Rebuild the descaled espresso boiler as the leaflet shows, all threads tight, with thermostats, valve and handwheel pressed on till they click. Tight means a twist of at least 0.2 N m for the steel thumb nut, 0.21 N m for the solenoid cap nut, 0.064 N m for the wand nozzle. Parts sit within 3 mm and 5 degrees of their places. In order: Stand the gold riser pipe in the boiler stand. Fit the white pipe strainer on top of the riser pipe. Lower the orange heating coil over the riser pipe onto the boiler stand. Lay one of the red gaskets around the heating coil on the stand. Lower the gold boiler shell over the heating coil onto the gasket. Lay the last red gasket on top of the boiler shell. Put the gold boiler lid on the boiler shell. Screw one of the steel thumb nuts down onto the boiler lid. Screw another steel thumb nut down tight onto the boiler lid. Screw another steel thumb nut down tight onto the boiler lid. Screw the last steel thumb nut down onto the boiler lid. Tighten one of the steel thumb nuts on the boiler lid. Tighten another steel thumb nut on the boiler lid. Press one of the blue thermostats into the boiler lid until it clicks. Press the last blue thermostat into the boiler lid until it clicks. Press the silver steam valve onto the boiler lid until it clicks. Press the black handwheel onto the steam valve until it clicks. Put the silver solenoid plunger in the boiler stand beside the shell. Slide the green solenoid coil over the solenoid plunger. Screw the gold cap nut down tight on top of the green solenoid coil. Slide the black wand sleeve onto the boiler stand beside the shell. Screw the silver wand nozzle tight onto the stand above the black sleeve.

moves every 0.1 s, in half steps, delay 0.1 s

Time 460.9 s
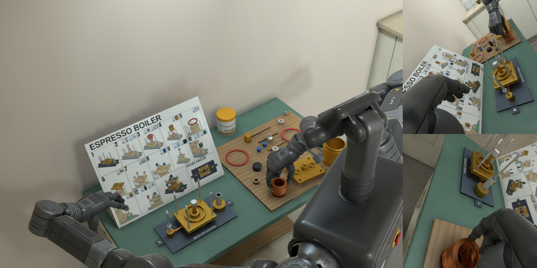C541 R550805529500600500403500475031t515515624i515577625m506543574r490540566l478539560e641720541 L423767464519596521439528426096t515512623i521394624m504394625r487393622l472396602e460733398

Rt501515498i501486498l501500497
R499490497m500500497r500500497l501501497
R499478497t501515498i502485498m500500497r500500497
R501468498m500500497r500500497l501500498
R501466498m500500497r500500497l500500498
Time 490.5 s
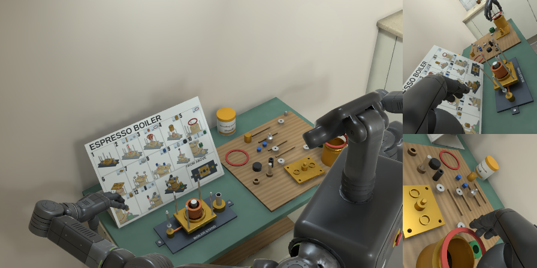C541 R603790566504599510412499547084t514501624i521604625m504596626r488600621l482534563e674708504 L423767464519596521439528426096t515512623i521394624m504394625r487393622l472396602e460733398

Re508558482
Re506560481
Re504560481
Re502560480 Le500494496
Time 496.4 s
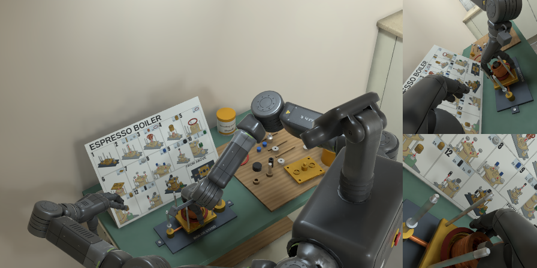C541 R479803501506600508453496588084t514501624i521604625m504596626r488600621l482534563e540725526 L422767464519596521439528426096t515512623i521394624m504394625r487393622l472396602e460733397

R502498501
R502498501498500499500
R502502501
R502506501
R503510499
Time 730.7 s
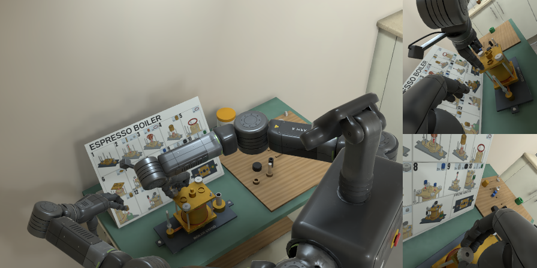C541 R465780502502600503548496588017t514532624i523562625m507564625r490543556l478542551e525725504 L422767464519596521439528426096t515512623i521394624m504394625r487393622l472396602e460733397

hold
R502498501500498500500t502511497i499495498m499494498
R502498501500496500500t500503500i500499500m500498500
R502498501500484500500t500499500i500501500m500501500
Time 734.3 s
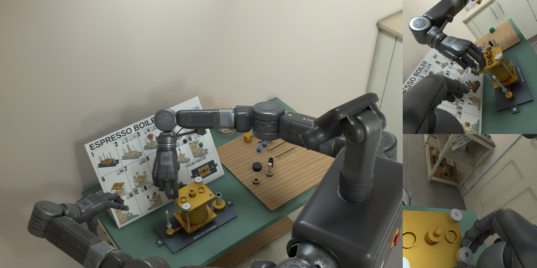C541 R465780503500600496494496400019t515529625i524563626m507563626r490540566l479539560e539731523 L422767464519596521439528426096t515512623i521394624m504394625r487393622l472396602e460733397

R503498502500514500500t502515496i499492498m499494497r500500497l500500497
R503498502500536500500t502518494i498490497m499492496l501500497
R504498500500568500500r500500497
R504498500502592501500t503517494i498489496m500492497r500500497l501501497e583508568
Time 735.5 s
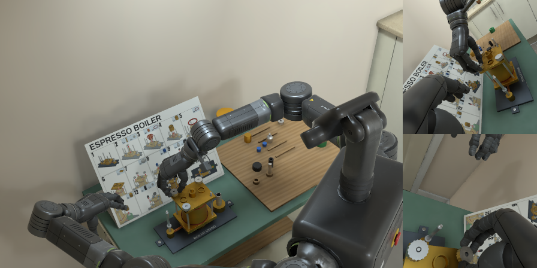C541 R465780503497600500401497489016t514532624i524563626m506562625r491541557l479540552e561729542 L422767464519596521439528426096t515512623i521394624m504394625r487393622l472396602e460733397

R502498497500598500500
R501498498500610500500
R499498497500620500500r500502499
R499498497501626498500e409512421
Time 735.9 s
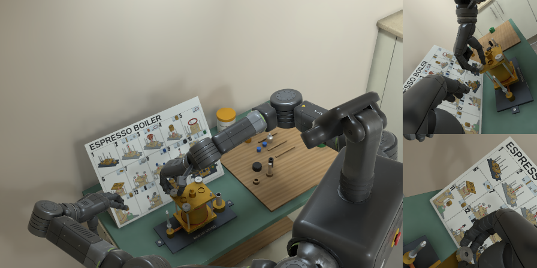C541 R465780503497600501418497558016t514531624i524563625m506561625r490542556l478541551e554731537 L423767464519596521439528426096t515512623i521394624m504394625r487393622l472396602e460733397

R498498499501624498500
R499498497501626498500e412482404
R501500498501622498500e418448405
R500498500501618498500t506518494i498490497e428442404
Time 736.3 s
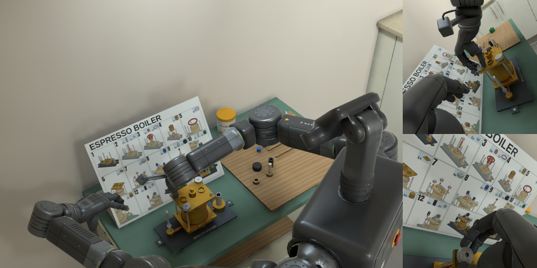C541 R465780502499600503492497600016t513531624i524562625m506561625r490543556l478541551e536732520 L423767464519596521439528426096t515512623i521394624m504394625r487393622l472396602e460733397

R500496500501602498500e443466410
R500496500500562500500
R502496501498522499500
hold
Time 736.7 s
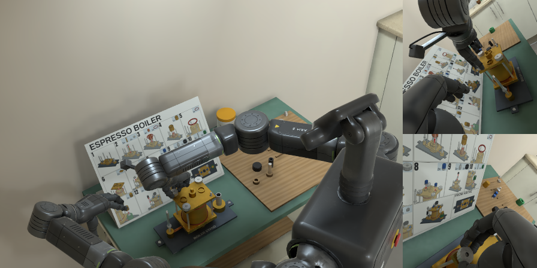C541 R465780502501600504548496588016t513531624i524562626m506562625r490543556l478541551e526725505 L422768463519596521439528426096t515512623i521394624m504394625r487393622l472396602e460733397

R502498501
Rt506516495i498490497m500493498
Rt502507498i499496499m500497499
R502498501500498500500t500499500i500501500m500501500
R502498501500488500500
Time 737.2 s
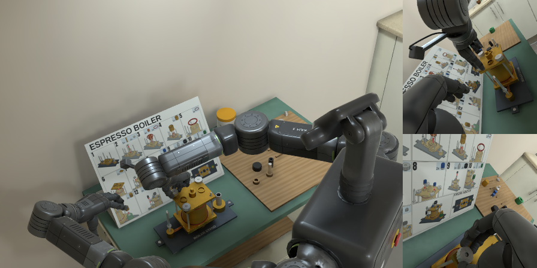C541 R465780502502600503548496588017t514531624i524563626m506562625r490543556l478541551e525725504 L423767464519596521439528426096t515512623i521394624m504394625r487393622l472396602e460733397

R502498501498474499500t500499500i500502500m500502500
R500496500497442501500t500498500i500502500m500502500e519470543
R503498499499408502500t500496500i500504500m500504500e539452573
R507498499500386500500m500503499
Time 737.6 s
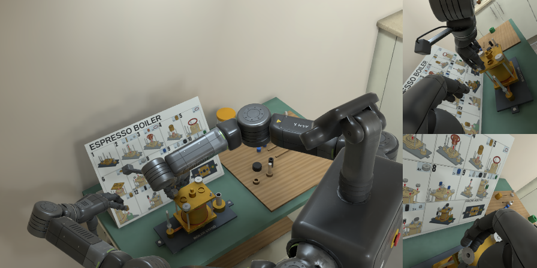C541 R464780502500600504520496598023t513528624i524565626m506566626r490543556l478541551e528723509 L422767464519596521439528426096t515512623i521394624m504394625r487393622l472396602e460733397

R509500500499380497500t501498500r500499501l500499501
R504496500498380499500m500501500r500499502l501498503
R504498500500380500500t501500500i499500500r500498506l500498505
R505498499499380502500t501500500r500499504e581490572
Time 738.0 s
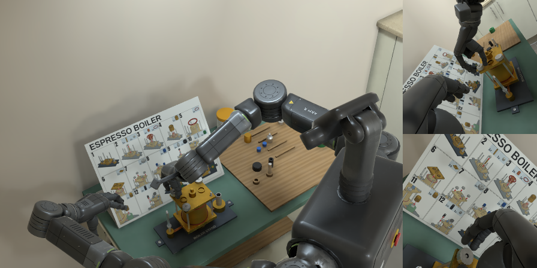C541 R465780502498600503440497580028t514526624i524568626m506568625r490542558l479540553e540716527 L422767464519596521439528426096t515512623i521394624m504394625r487393622l472396602e459733397

R504498500497380501500r500499507
R503496502497394501500l501500502
R503498502499410502500r500499503e543498529
R502498501499424502500r500500501l501500502
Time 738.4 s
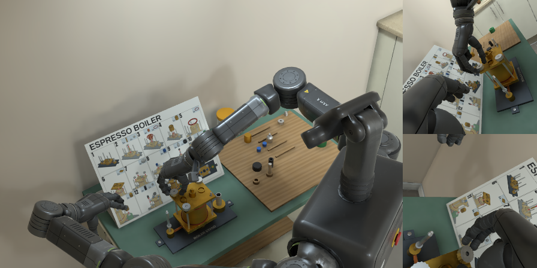C541 R466780502497600501401497513027t515526624i524568626m506568625r490541565l479539557e556714540 L423767464519596521439528426096t515512623i521394624m504394625r487393622l472396602e460733397

R499498502500430500500r500500501l500500502
R499494502499434502500
R499496502499436502500
R502498501499436502500l500500501e498560496
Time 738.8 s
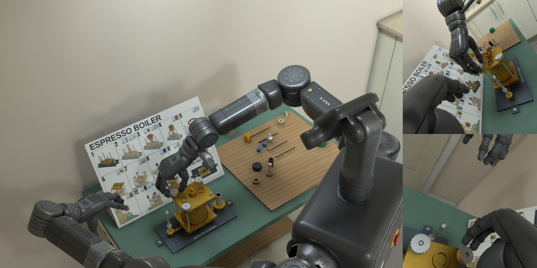C541 R465780503497600499406497465027t515526624i524568626m506568625r490540566l479539559e559714542 L422767464519596521439528426096t515512623i521394624m504394625r487393622l472396602e459733397

R501498498500428500500e484586484
R502498501500418500500e466596467
R502500501500410500500e444576450
R502500501500404500500
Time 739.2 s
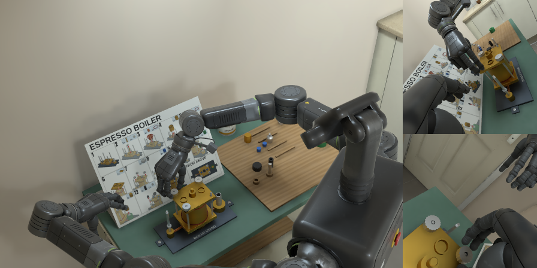C541 R465780503498600497437497423027t515526624i523568626m506568625r490540566l479539560e556729539 L423767464519596521439528426096t515512623i521394624m504394625r487393622l472396602e460733397

R501500498502400501500
R502496497501420503500
R502494497500458500500
hold
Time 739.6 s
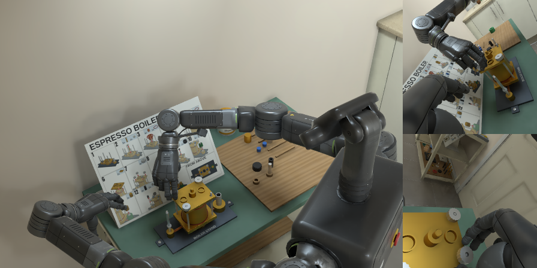C541 R465780503499600495491495400027t515526624i523568626m506568625r490540566l479539560e541733526 L422767464519596521439528426096t515512623i521394624m504394625r487393622l472396602e459733397

R503496502502498501500
hold
hold
hold
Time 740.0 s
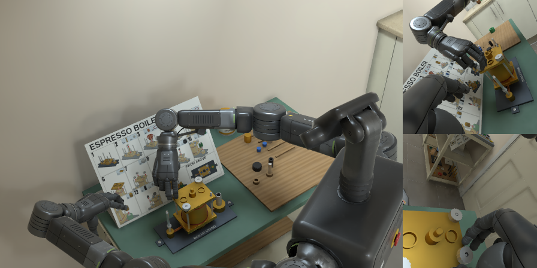C541 R465780503499600496494496400027t515526624i523568626m506568625r490540566l479539560e539732524 L422767464519596521439528426096t515512623i521394624m504394625r487393622l472396602e459733397

hold
Rt500505500i500494500m500495500
R504498500500502500500
Ri500493499m500495500
R502498501500504500500t500499500i500498499
R502498501500510500500t501506499i500496499m500497499r500500499l500500499
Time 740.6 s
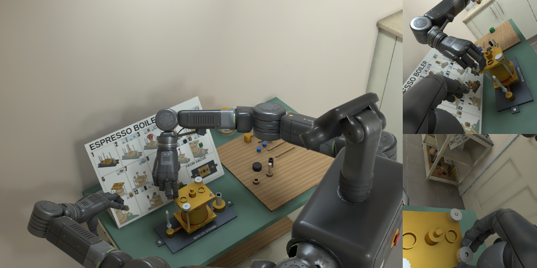C541 R465780503500600496493496400020t515529624i524563626m506564626r490540566l479539560e539732524 L422767464519596521439528426096t515512623i521394624m504394625r487393622l472396602e459733397

R503498502500522500500t502513496i499493498m500495497r500500497l501500497
R503500502502554501500t502518494i498491497m500492496
R503500502502586501500t502516495i498491497r500500497l501501497e577512567
R504498500500596500500i498490497r500500497l501500497
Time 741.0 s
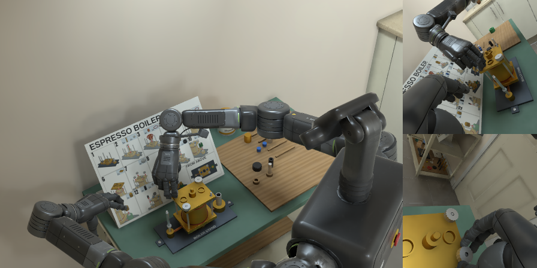C541 R465780503499600497474497403017t515531624i524562625m506563625r490540564l479539557e545734529 L422767464519596521439528426096t515512623i521394624m504394625r487393622l472396602e460733397

R504498500497590501500r500500497l500500498
R503498499499586502500m499492497r500500497l500500498
R503498499500584500500r500500497l500500498
R503498499500582500500
